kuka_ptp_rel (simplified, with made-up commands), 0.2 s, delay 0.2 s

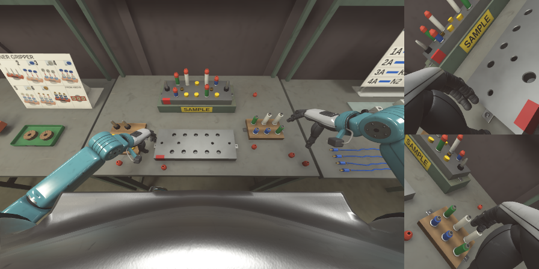R joints -17 54 18 131 53 -71 12, 360 -367 202, 0 0 -100, 98 20 0, 96, tips 15 -12 123, 23 106 124, 6 106 125. L joints -3 46 -24 121 23 -58 25, 368 243 69, 0 0 -100, -95 30 0, 43, tips 15 -18 124, 24 -76 125, 6 -76 125. Torso joints 446. Base. Head 0 60. Camera 97 0 636, 50 0 -87, 0 -100 0

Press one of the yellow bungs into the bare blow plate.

R: PTP_REL {A1 -0.05, A2 -0.01, A3 0.05, A4 -0.01, A5 0.03, A6 0.02, A7 -0.04}
L: PTP_REL {A1 -2.32, A2 2.99, A3 2.91, A4 -3.09, A5 2.58, A6 3.83, A7 0.03}
L: GRIP(42.8)
